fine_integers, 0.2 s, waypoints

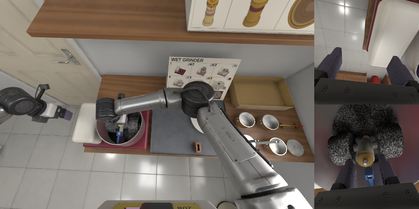R 358 187 1075, 0 0 -100, -5 -100 0, 48. L 370 459 1132, 0 0 -100, -5 -100 0, 94. Base. Head 0 69. Camera 216 0 1672, 36 0 -93, 0 -100 0
35836,18724,107506,31390,-787,-29,4787,37038,45939,113164,31390,-737,-5,9374,0,0,0,4,11999

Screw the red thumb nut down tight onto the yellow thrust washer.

35347,15938,110410,31385,-792,-28,6187,37045,45933,113164,31390,-736,-5,9374,6,7,0,6,11999
